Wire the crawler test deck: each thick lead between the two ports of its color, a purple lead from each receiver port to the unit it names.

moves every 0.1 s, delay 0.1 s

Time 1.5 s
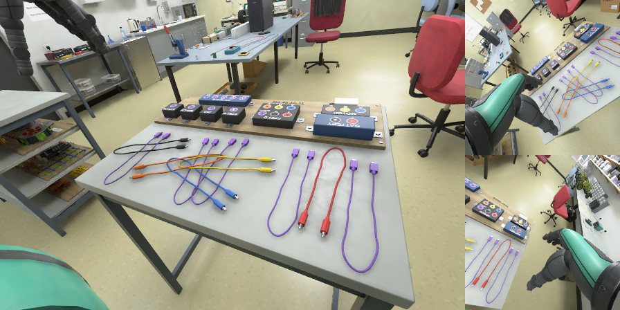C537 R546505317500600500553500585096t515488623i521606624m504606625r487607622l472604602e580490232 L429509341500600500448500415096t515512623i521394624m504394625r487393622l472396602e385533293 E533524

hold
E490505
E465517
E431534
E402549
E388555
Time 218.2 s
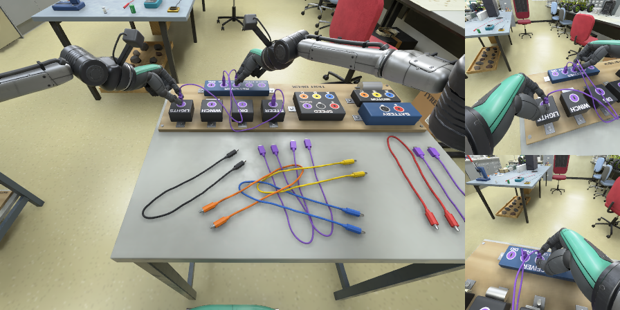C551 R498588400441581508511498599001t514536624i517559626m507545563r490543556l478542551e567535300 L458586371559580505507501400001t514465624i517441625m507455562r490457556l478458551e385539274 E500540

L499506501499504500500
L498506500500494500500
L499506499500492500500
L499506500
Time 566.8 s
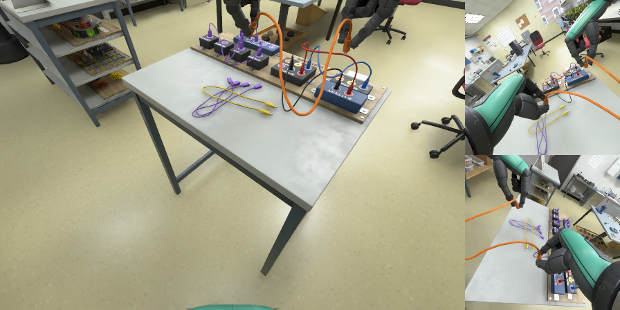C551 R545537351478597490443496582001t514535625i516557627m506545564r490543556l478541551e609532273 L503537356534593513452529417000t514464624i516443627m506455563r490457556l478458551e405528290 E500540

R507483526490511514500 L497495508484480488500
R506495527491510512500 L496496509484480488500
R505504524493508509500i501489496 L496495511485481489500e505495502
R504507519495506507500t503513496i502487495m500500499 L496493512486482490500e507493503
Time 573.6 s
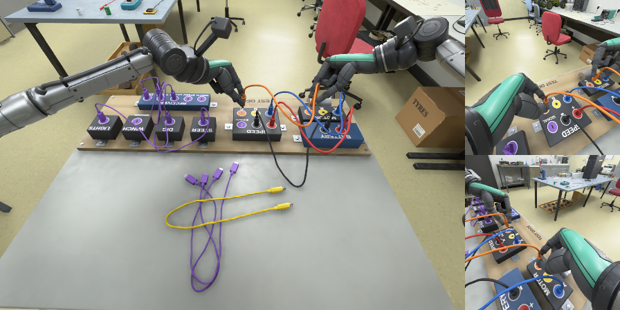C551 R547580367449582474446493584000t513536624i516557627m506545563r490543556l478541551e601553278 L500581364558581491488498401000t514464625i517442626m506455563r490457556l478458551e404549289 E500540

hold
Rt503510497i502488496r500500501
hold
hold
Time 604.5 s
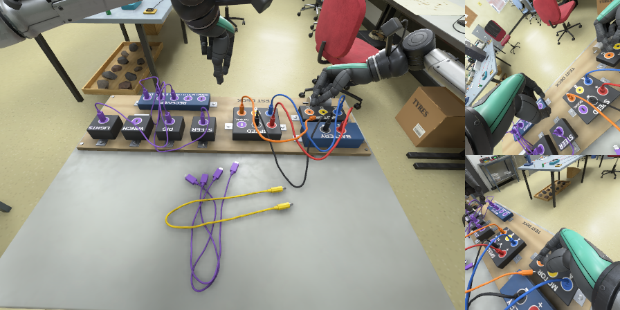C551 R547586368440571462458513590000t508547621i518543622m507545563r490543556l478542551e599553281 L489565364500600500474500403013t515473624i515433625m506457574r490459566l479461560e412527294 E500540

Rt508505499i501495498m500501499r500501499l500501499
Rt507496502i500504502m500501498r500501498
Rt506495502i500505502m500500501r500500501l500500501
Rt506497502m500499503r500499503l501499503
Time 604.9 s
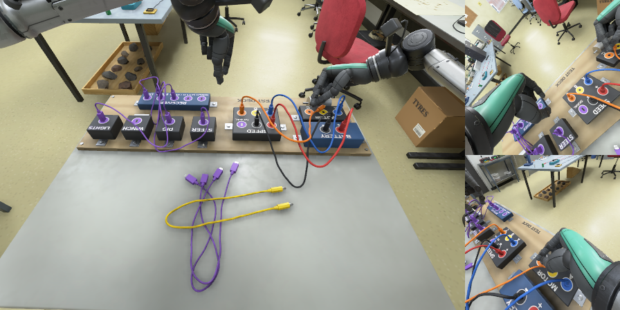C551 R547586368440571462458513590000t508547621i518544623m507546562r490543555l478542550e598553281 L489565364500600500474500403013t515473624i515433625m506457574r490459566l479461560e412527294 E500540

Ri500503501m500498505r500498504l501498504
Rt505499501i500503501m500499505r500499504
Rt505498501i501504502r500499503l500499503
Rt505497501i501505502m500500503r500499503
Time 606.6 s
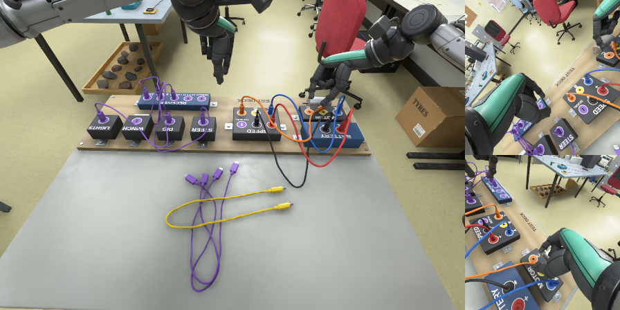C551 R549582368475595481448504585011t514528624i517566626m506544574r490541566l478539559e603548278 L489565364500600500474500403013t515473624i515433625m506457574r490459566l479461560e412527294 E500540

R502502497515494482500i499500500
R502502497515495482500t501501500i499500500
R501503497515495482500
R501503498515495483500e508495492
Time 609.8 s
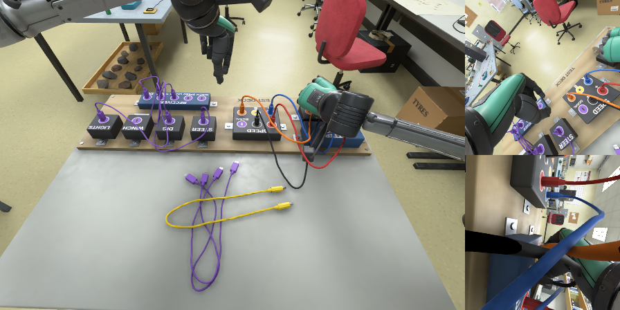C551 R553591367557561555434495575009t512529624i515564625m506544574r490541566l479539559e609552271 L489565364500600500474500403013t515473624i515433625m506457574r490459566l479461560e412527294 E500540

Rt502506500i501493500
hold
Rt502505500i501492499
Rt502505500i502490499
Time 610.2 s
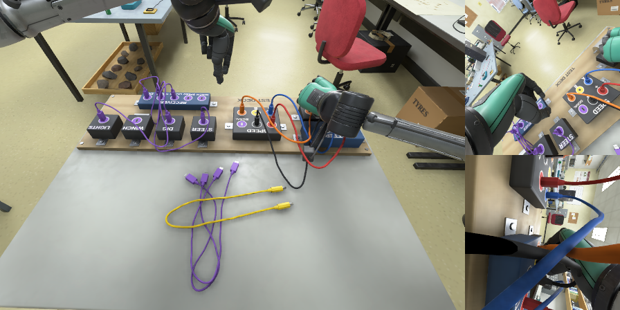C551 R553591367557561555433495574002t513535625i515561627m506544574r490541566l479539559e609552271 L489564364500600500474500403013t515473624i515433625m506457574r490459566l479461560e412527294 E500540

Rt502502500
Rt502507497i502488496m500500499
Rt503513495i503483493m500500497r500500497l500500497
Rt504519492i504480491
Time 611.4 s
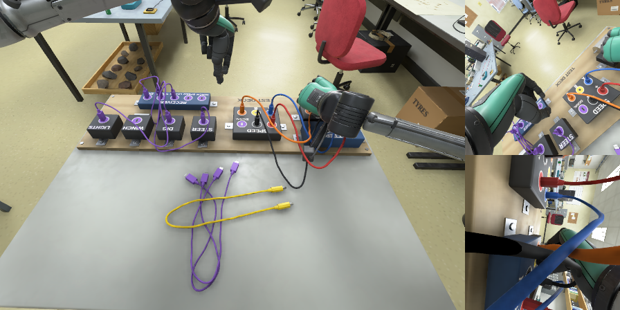C551 R553591367557561555433494574000t514538624i516558627m506544567r491540559l479540554e609552271 L489564364500600500474500403013t515473624i515433625m506457574r490459566l479461560e412526294 E500540

R501495500497500502500
R501490500494500506500
R501487501490499511500t503513495i503483494m500501498r500501499l500501499e504486499
R501486501487500515500t503512496i502485495r500501499
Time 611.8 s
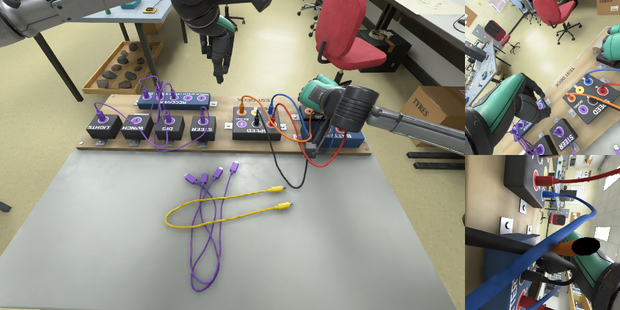C551 R553590367556563554434495575000t514537625i516558627m506544564r490541557l479541552e609550270 L489565363500600500474500403013t515473624i515433625m506457574r490459566l479461560e412526294 E500540

R501488501485500517500t503510497i502487496
R499491501484501518500t502510497i501488496r500501499
R499491502484501518500t502511497i502487496
R498492502484502518500t502511497i502488496r500501500
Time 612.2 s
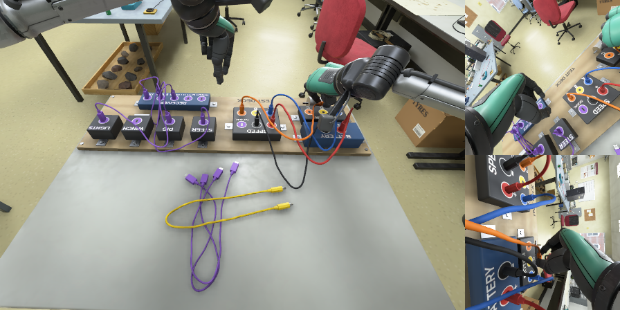C551 R552586367538584538435496576000t515536625i516558627m506545563r490542556l478542551e610546271 L489565364500600500474500403013t515473624i515433625m506457574r490459566l479461560e412527294 E500540

R499492502484502518500m500500501
R499494501484503518500
R498495502485503518500
R498497502485503518500
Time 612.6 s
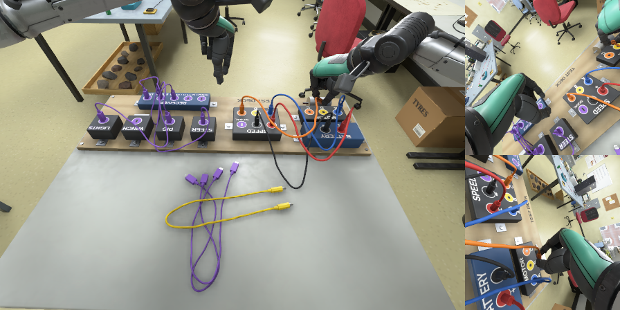C551 R551583367517597517438497578000t515536625i517557627m506545563r490543556l478542551e609544273 L489565364500600500474500403013t515473624i515433625m506457574r490459566l479461560e412527294 E500540

R498497502485503519500
R498498501485504519500
R499500501485504518500
R499502501486505518500
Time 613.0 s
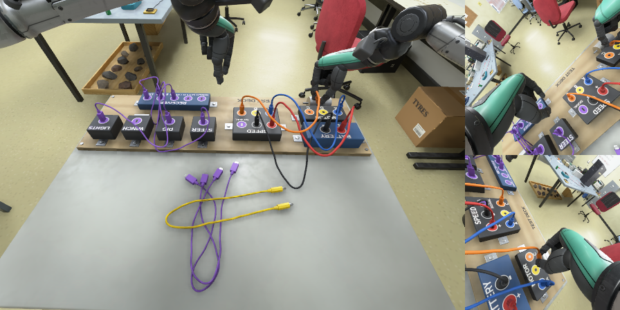C551 R549582367492600495442499582000t515536625i517557627m506545564r490543556l478542551e606546276 L489565364500600500474500403013t515473624i515433625m506457574r490459566l479461560e412527294 E500540

R499502502486505519500
R499504502486505519500
R500504501487505517500
R500504500490505514500
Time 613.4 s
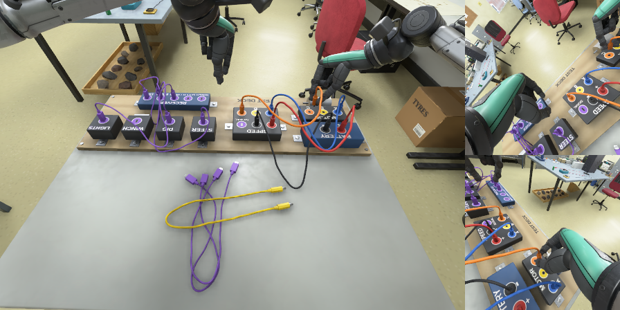C551 R548583367467591477447502585000t515536625i517557627m506545564r490543556l478542551e603549279 L489565364500600500474500403013t515473624i515433625m506457574r490459566l479461560e412527294 E500540

R500503500492504510500e497502502
R500502500496502506500
R500500500
hold
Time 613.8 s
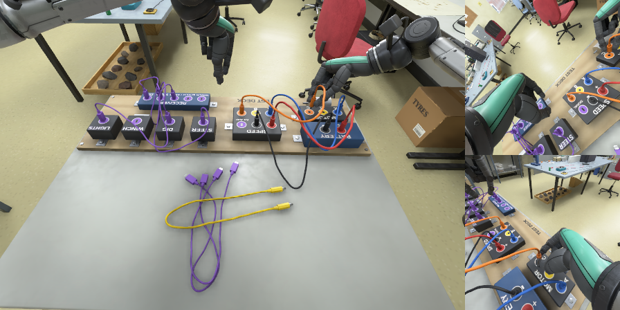C551 R547584367452582469451505587000t515536625i517557627m506545564r490543556l478542551e601550280 L489565364500600500474500403013t515473624i515433625m506457574r490459566l479461560e412527294 E500540

hold
hold
R500503500500500502500
R501506499500500504500
R501507499
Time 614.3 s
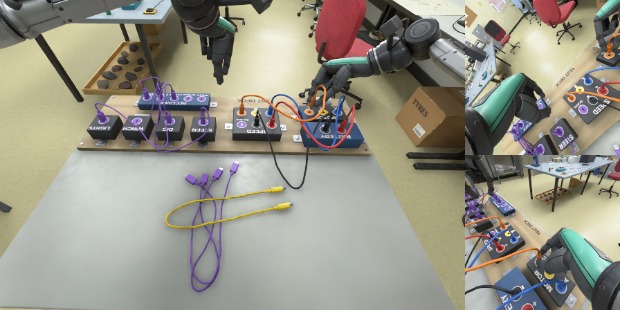C551 R547584367452582469451504587000t515536625i517557627m506545564r490543556l478542551e601551279 L489565364500600500474500403013t515473624i515433625m506457574r490459566l479461560e412527294 E500540

R501506500
R499504500
R499504500
Ri501489497
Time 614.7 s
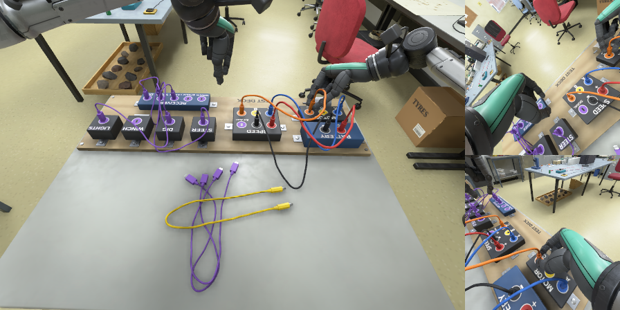C551 R547586367449580469451503587000t515536625i517557627m506545564r490543556l478542551e601552279 L489565364500600500474500403013t515473624i515433625m506457574r490459566l479461560e412527294 E500540

hold
Rt502513496i501487496
Rt502515495i502485495m500500499
Rt502516495i502483494
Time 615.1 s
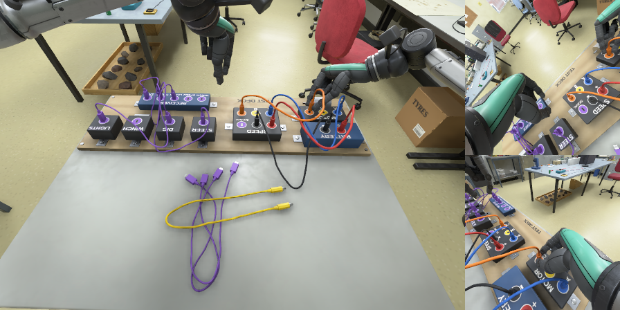C551 R547587367449580469451503587000t515536625i516558627m506545564r490543556l478542551e601553279 L489565364500600500474500403013t515473624i515433625m506457574r490459566l479461560e412527294 E500540

Rt502518494i503482493
Rt502520493i503480492
R500502499500498500500t503522492i504479492
R500503500500494500500t502521492
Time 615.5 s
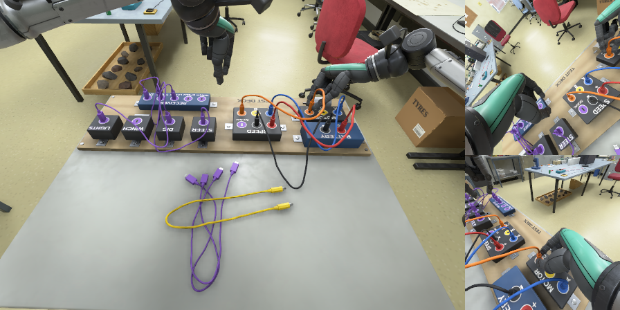C551 R547587367449580469451503587000t515536625i516557627m506545563r490543556l478542551e601553279 L489565364500600500474500403013t515473624i515433625m506457574r490459566l479461560e412527294 E500540

R500503500500491500500
R498503501500490500500i499478490
R498503501500495500500
R498503500500504500500t505520492i498478490r500500499
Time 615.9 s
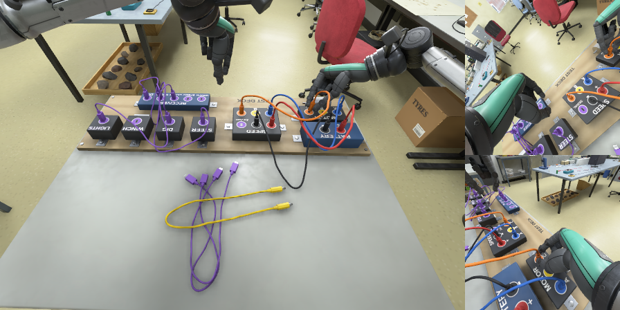C551 R547587367452580464443502582000t514538624i522557627m506545563r490543556l478542551e597553282 L489565364500600500474500403013t515473624i515433625m506457574r490459566l479461560e412527294 E500540

R499504499500512500500
R500504498500516500500
R500505498t505521492i502479492
R499505499500498499500
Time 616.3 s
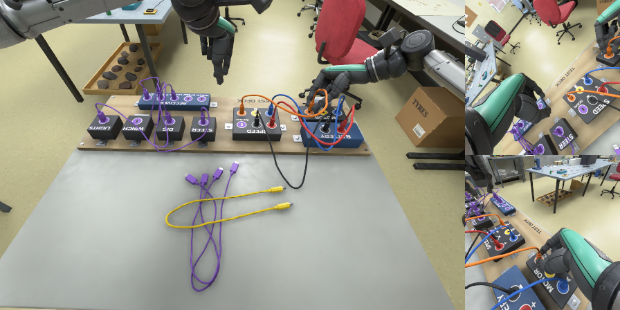C551 R547588368448580470453502588000t515536625i517556626m506545563r490543556l478542551e601553279 L489565364500600500474500403013t515473624i515433625m506457574r490459566l479461560e412527294 E500540

R498505501500488499500
R497505502500485500500i499478490
R498505501500492500500
R499505499500504500500
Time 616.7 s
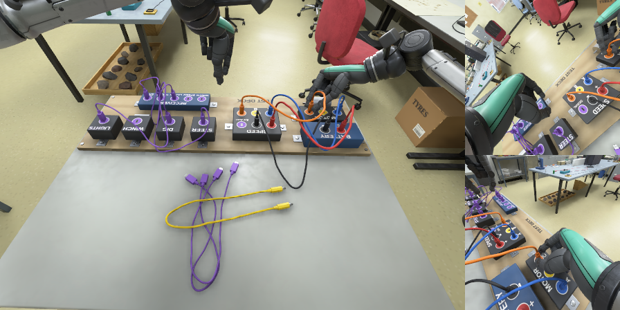C551 R547588368451580466445502584000t516537624i520557627m506545563r490543556l478542551e598553282 L489565364500600500474500403013t515473624i515433625m506457574r490459566l479461560e412527294 E500540

R502505497499510499500i504479492
hold
hold
hold
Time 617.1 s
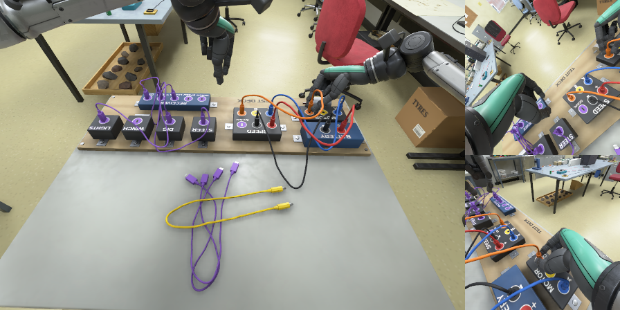C551 R547588367449580469451502587000t516537624i516558627m506545563r490543556l478542551e600554279 L489565364500600500474500403013t515473624i515433625m506457574r490459566l479461560e412527294 E500540

R500505499
R500505499
R500505499500501500500
R501505499500503500500
R501505498500506499500t501520492i504478491e510498491
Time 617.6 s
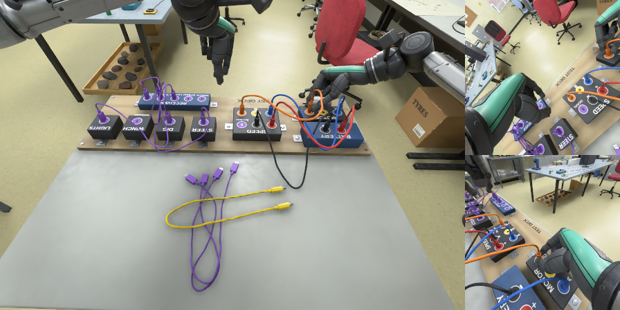C551 R547588368448580470451502587000t517537624i516558627m506545563r490543556l478542551e600554279 L489565364500600500474500403013t515473624i515433625m506457574r490459566l479461560e412527294 E500540

R502505498499510499500
R502506498499509499500
R502507499499501499500
R501507500499491499500
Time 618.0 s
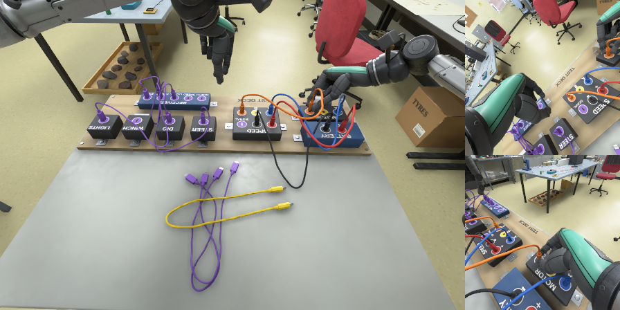C551 R547588367445580475461502592000t516537624i516557627m506545563r490543556l478542551e604553275 L489565364500600500474500403013t515473624i515433625m506457574r490459566l479461560e412527294 E500540

R500508501499485499500
R499508501499486500500
R500508499499497499500t499520492
R501508497500508499500
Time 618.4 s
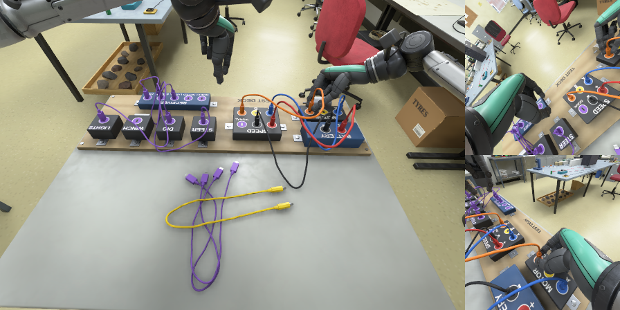C551 R547588368449580468448502585000t518537624i516557626m506545563r490543556l478542551e599553281 L489565364500600500474500403013t515473624i515433625m506457574r490459566l479461560e412527294 E500540

R502508496500512499500
R501508497499510499500
R500508499499501499500
R500508499499494499500
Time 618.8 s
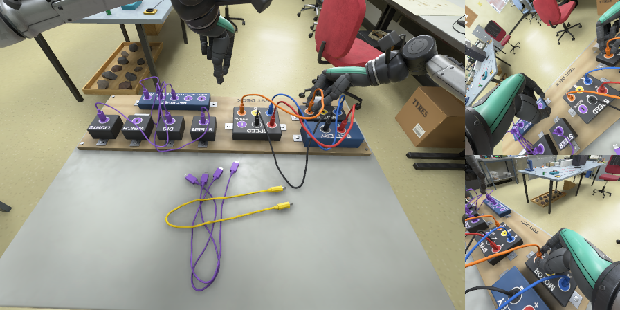C551 R547588368446580474458501591000t517537624i516557627m506545563r490543556l478542551e603554277 L489564364500600500474500403013t515473624i515433625m506457574r490459566l479461560e412527294 E500540

R500508499499493500500t498520492
R500508499
hold
hold
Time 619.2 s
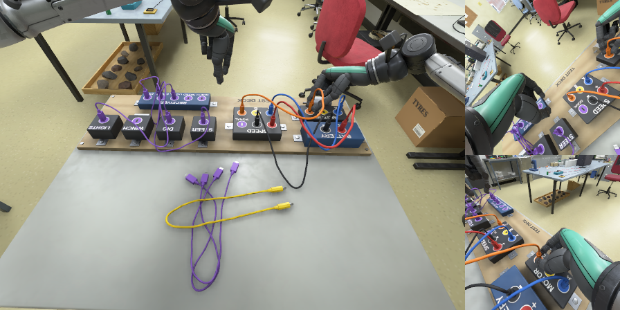C551 R547588368447580471453501588000t517537624i516557626m506545563r490543556l478542551e601554278 L489565364500600500474500403013t515473624i515433625m506457574r490459566l479461560e412527294 E500540

hold
R500508498t498525490i504474489
Rt498526489i505473488
R500509497
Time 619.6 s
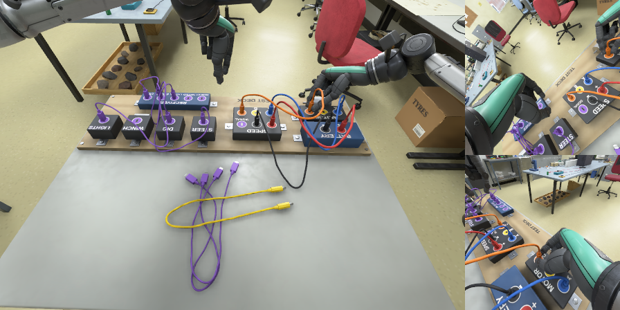C551 R547588368447580471453501588000t516537624i516557627m506545563r490543556l478542551e601554278 L489565364500600500474500403013t515473624i515433625m506457574r490459566l479461560e412527294 E500540

Ri504472487
R501511498499498498500
R500512498499496498500
R500512498499499499500
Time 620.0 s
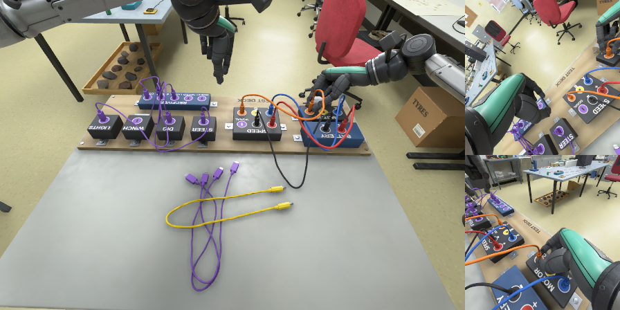C551 R547588367447580471453501588000t516537624i516557627m506545563r490543556l478542551e601554278 L489564364500600500474500403013t515473624i515433625m506457574r490459566l479461560e412527294 E500540

R500512498499503499500
R501513498t502525490i504472487
R501513498499500499500
hold
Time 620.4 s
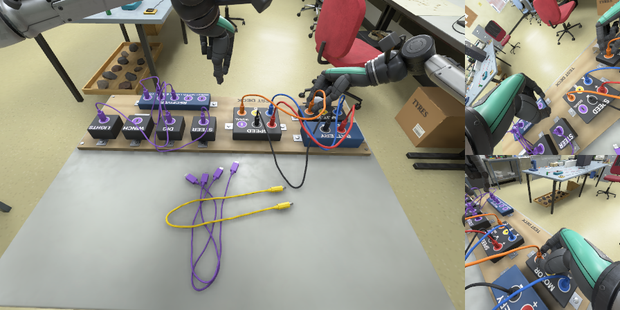C551 R547589368447580472454501589000t515537624i517557627m506545563r490543556l478542551e602554278 L489564364500600500474500403013t515473624i515433625m506457574r490459566l479461560e412527294 E500540

hold
R500513498
Rt502526489i505471486
Rt502527488i505470485
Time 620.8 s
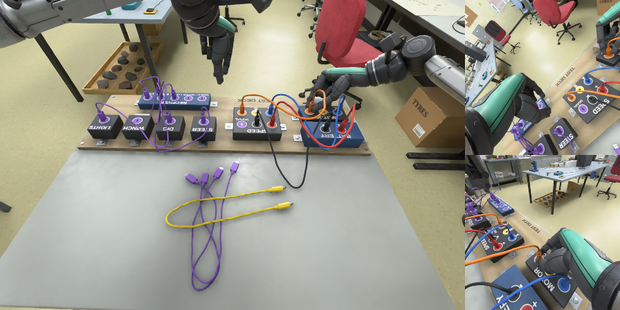C551 R547589368447580472453500588000t516537624i517557627m506545563r490543556l478542551e602554278 L490565364500600500474500403013t515473624i515433625m506457574r490459566l479461560e412527294 E500540

R500514498t502528488i505469485
R500515498498498498500
R500513498499497499500
R500514498499499499500
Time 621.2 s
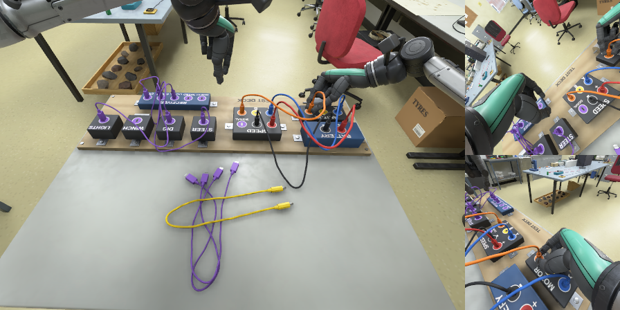C551 R547589367447580471453501588000t516537624i517557627m506545563r490543556l478542551e601555278 L489564364500600500474500403013t515473624i515433625m506457574r490459566l479461560e412527294 E500540

R500514498499502499500
R500515498
hold
R500515498498499498500
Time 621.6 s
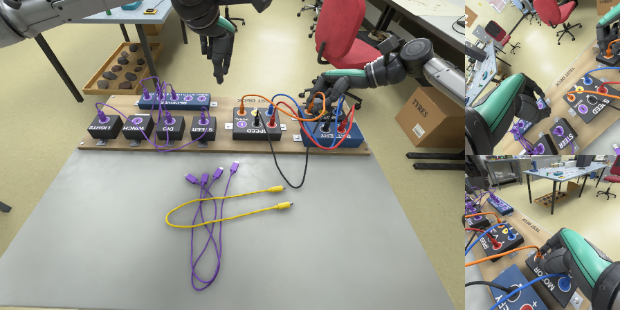C551 R547590368447580472454500589000t516537624i517557626m506545563r490543556l478542551e602555278 L489564364500600500474500403013t515473624i515433625m506457574r490459566l479461560e412527294 E500540

hold
hold
R499510499t502527488i504471486 L497497502
R500505499t500516494i502482492m500499503r500499502l501499502 L494493502
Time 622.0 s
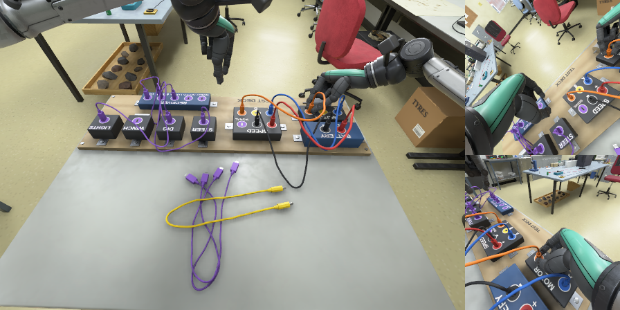C551 R548590368447580472453500588000t516537624i517557627m506545563r490543556l478542551e602555278 L490564364500600500474500403013t515473624i515433625m506457574r490459566l479461560e412527294 E500540

R500502500t499500498i499499497m500499504r500498507l501497504e501495501 L489489502
R500500500t499491500i498509499m500499510r500498506l500499505 L485486500500502500500
R500498500t499490500i499510499l500499504 L480482498500508500500
R501496500t499491500i499510500r500500502 L478481497501515500500
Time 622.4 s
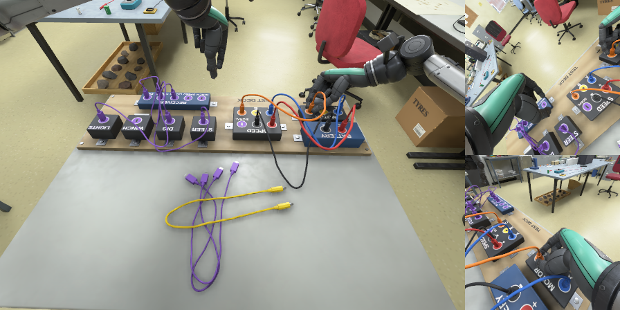C551 R547589367448580470453502588002t516534624i516559625m506544568r490541561l479540555e602553278 L485561363500600500474500404013t515473624i515433625m506457574r490459566l479461560e409525292 E500540

R503490501t500496500i500504500m500500502r500500502l500500502 L478484496501520500500
R506483503t501500500i500500501m500500501r500500502l500500502 L480489494501523500500
R509473506r500500502 L483492493501525500500
R513465507t500501500r500500502 L484495493501525500500
